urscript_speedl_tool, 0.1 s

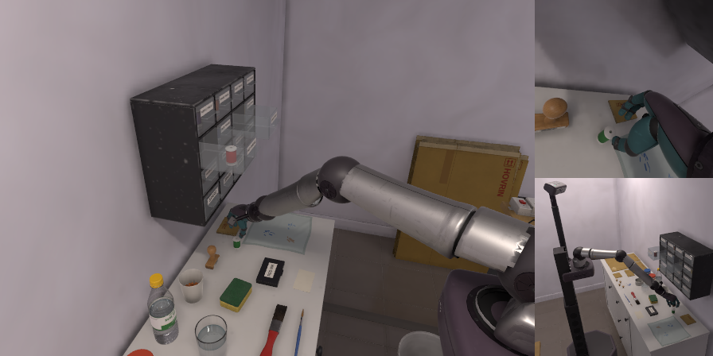R -92 735 938, -13 98 18, -56 -22 80, 40, tips 15 20 125, 24 74 125, 6 74 126, -10 40 66, -22 39 60. Camera 818, 1 49 87, 100 -2 0

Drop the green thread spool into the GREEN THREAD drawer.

speedl(in_tool([0.001, -0.005, 0.014, 0.00, 0.00, 0.00]), a=5)
rq_move(149)
set_thumb([0.000, 0.000, 0.000])
set_index([0.000, 0.000, 0.000])
set_middle([0.000, 0.000, 0.000])
set_ring([0.000, 0.000, 0.000])
set_little([0.000, 0.000, 0.000])
